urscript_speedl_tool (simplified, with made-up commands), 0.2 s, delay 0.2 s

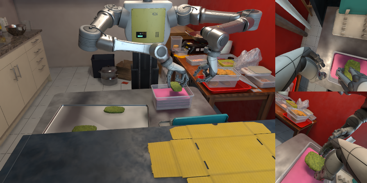R 212 493 969, 2 100 0, 99 -2 11, 56, tips 12 12 134, 26 84 136, 7 84 136, -11 45 62. L 327 451 976, -57 69 44, -60 -72 36, 16, tips 16 -35 135, 26 -67 135, 7 -67 136, -11 -44 71. Base. Camera 614, 0 48 87, 100 1 0

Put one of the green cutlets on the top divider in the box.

right: speedl(in_tool([0.006, 0.001, 0.040, 0.00, 0.00, 0.00]), a=5)
right: rq_move(154)
right: set_thumb([0.000, 0.000, -0.005])
right: set_index([0.000, 0.000, 0.000])
right: set_middle([0.000, 0.000, 0.000])
right: set_ring([0.000, 0.000, 0.000])
left: speedl(in_tool([0.000, 0.000, 0.000, 0.00, 0.00, 0.00]), a=5)
left: rq_move(215)
left: set_thumb([0.000, 0.000, 0.000])
left: set_index([0.000, 0.000, 0.000])
left: set_middle([0.000, 0.000, 0.000])
left: set_ring([0.000, 0.000, 0.000])
set_base([0.000, 0.000, 0.00])
